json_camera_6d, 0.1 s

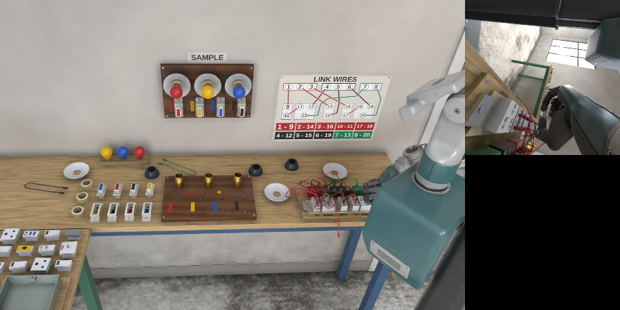R 444 135 1406, -84 28 46, -24 56 -79, 3, tips 15 34 106, 21 60 107, 6 44 74, -10 40 65, -21 39 59. Base. Camera 1916, 3 -78 -63
{"arm": {"position": [0.444, 0.135, 1.406], "rotation": [0.478, 0.780, 0.403, -0.244, 0.559, -0.792], "gripper": 0.003, "thumb": [0.015, 0.034, 0.106], "index": [0.021, 0.060, 0.107], "middle": [0.006, 0.044, 0.074], "ring": [-0.010, 0.040, 0.065], "little": [-0.021, 0.039, 0.059]}, "base": [0.000, 0.000, 0.000]}

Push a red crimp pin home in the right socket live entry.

{"arm": {"position": [0.424, 0.165, 1.383], "rotation": [0.411, 0.866, 0.284, -0.394, 0.450, -0.801], "gripper": 0.010, "thumb": [0.015, 0.029, 0.106], "index": [0.020, 0.065, 0.108], "middle": [0.006, 0.044, 0.074], "ring": [-0.010, 0.040, 0.066], "little": [-0.021, 0.039, 0.059]}, "base": [0.000, 0.000, 0.000]}
